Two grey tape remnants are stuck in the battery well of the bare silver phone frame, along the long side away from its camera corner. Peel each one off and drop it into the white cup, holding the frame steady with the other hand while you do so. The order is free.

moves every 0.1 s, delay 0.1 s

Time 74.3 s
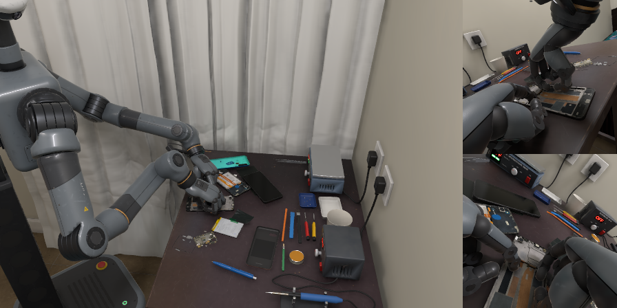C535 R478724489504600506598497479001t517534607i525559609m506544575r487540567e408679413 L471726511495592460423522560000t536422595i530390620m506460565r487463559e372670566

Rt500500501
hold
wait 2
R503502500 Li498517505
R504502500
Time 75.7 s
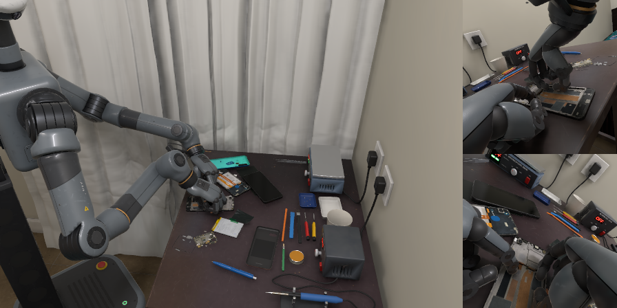C535 R479724489504600506598497479001t517533608i525559609m506544575r487540567e408679413 L471726511495592460423522560000t536422595i530390621m506460565r487463559e372670566

R501501500
hold
hold
hold
Rt500499500
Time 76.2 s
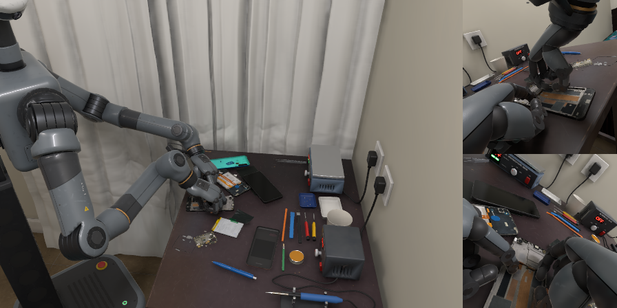C535 R479724489504600506598497479000t518536607i525559609m506544575r487540567e408679413 L471726511495592460423522560000t536422595i529390621m506460565r487463559e372670566

hold
R501500501
hold
hold
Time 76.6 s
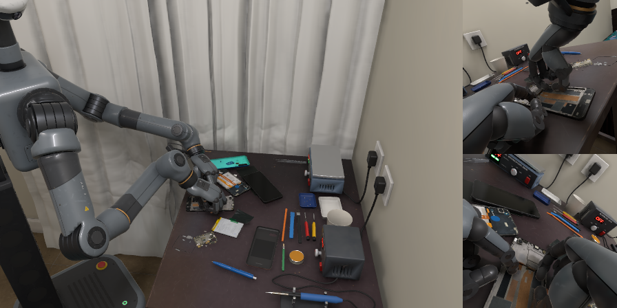C535 R479724489504600506598497479000t518535607i525559609m506544575r487540567e408679413 L471726511495592460423522560000t536422595i530390621m506460565r487463559e372670566

R501502500
R501503500
R502503500 Li499516505
hold
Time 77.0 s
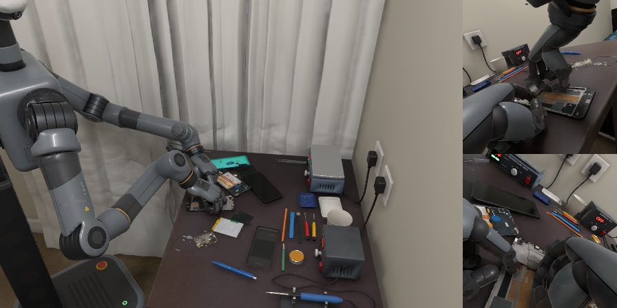C535 R479724489504600506598497479000t517535607i525558609m506544575r487540567e408679413 L471726511495592460423522560000t536422595i530390621m506460565r487463559e372670566

hold
Li499515504
hold
Rt499500501 Li499514504
Li499515504
R503502500
Rt500499500
R503502499
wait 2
